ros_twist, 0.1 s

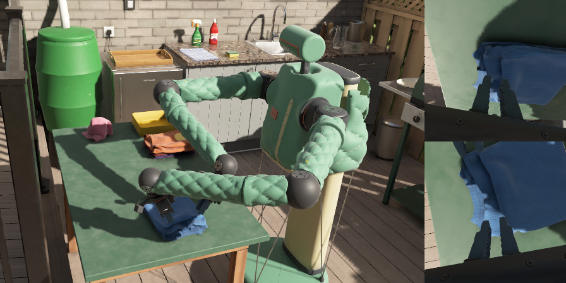R 636 250 883, 37 -13 -92, 0 -99 14, 15. L 765 262 883, -38 -13 -92, 0 -99 14, 16. Base. Camera 1232 1521 1856, -40 -81 -44, -91 41 7

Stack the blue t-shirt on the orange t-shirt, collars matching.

right_twist: {linear: {x: 0.020, y: 0.008, z: -0.028}, angular: {x: 0.00, y: 0.00, z: 0.00}}
right_gripper: {position: 0.015}
left_twist: {linear: {x: -0.003, y: 0.019, z: -0.029}, angular: {x: -0.05, y: -0.01, z: 0.00}}
left_gripper: {position: 0.015}
cmd_vel: {linear: {x: 0.000, y: 0.000}, angular: {z: 0.00}}
